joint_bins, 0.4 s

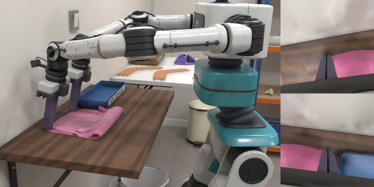R joints 90 4 -105 57 -93 73 -110, 607 -36 15, 20 -5 -98, -25 -97 0, 2. L joints 88 19 -100 56 89 -69 24, 652 151 15, 21 -4 -98, -25 -97 -1, 2. Torso joints 369. Base. Camera 349 1154 434, 0 -96 -29, -100 0 2

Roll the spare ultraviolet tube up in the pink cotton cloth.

131 129 129 132 129 130 130 0 131 131 129 134 128 125 131 0 128 128 128 128
